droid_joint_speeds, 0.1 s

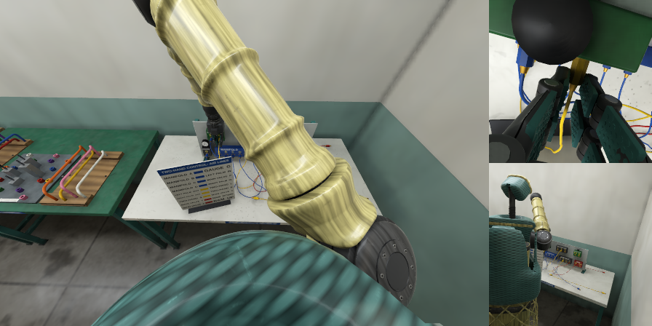R joints 127 -9 -17 100 35 -31 3, 769 -308 250, 5 -4 -100, -60 -80 0, 14. Torso joints 827. Base. Head -34 49. Camera 113 -42 872, 54 -36 -76, -56 -83 0

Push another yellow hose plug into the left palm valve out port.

[-0.02, 0.01, -0.02, -0.06, -0.01, -0.02, 0.03, 1.00, -0.009, 0.000, 0.000, 0.00, 0.00, 0.00]
